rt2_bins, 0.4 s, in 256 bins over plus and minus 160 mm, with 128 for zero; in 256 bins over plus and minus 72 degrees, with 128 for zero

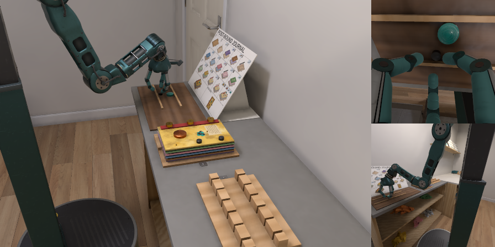R 479 114 41, -3 11 -99, -71 -70 -6, 37, tips 0 -27 152, 23 13 153, -23 13 152. Base. Camera -73 -1148 630, 42 76 -49, 88 -48 0

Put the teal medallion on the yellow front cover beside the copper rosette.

0 153 105 140 118 125 128 191 128 128 128 128 128 128 128 128 128 128 128 128
